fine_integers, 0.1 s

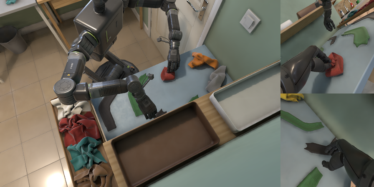R 548 -343 107, 0 0 -100, 94 -35 0, 30, tips 15 24 124, 21 70 125, 4 69 125, -12 70 122, -27 72 109. L 529 -13 39, 19 -46 -87, -32 81 -50, 0, tips 15 -39 125, 22 -51 126, 4 -52 126, -13 -47 122, -28 -49 109. Base. Camera 668 -619 1043, -21 34 -92, 88 47 -3
54780,-34301,10707,25789,17909,-47,2990,1454,2446,12447,2115,6962,12509,393,6909,12506,-1219,6963,12194,-2712,7168,10929,52941,-1259,3863,-5555,28906,-7660,0,1475,-3916,12513,2196,-5137,12598,402,-5165,12568,-1290,-4661,12197,-2803,-4930,10943,0,0,0

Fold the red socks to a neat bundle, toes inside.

54787,-34329,10697,25786,17904,-52,3007,1464,2414,12453,2112,6968,12508,396,6916,12503,-1216,6970,12191,-2707,7187,10930,52707,-1191,3646,-5543,28909,-7660,0,1847,-7176,10961,1897,-3248,11769,473,-4271,12075,-1288,-4648,12193,-2794,-4926,10943,-1,-1,-1
